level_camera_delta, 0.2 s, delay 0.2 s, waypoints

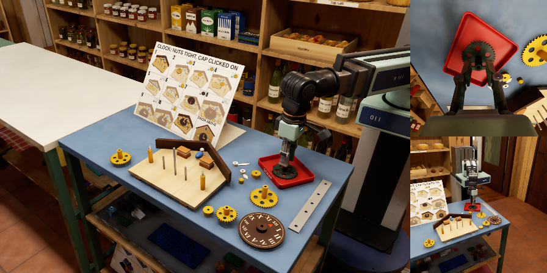R 245 565 787, 0 100 0, -61 0 -79, 28. Base. Camera 621, 0 53 85, 100 0 0

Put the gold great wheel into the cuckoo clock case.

R482459472500501500500 B500501500
